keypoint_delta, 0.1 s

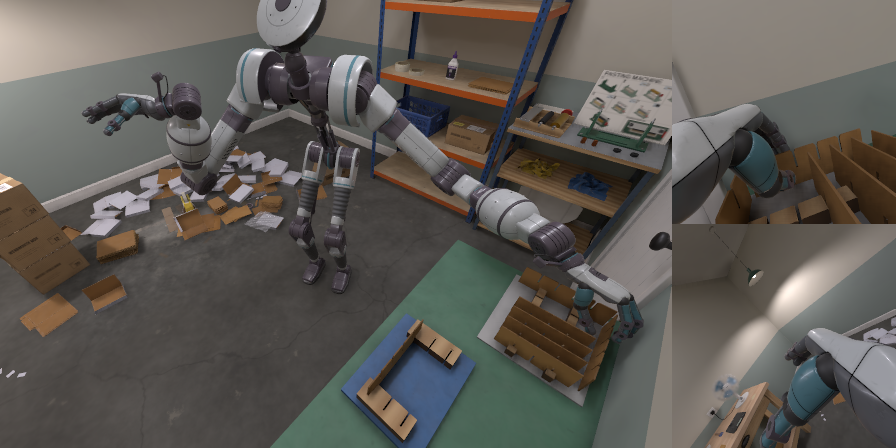R -703 351 853, -65 22 -73, -75 -7 65, 119, tips 21 -14 152, 30 130 154, 6 130 155. L 659 727 382, 9 82 -57, -65 48 59, 30, tips 22 -33 153, 30 -83 155, 5 -83 154. Base. Camera 793, -2 67 74, 100 3 0

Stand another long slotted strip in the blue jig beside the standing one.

R500500500 L500500500506495495495504505t500495500i500504500m500503500 B500500500
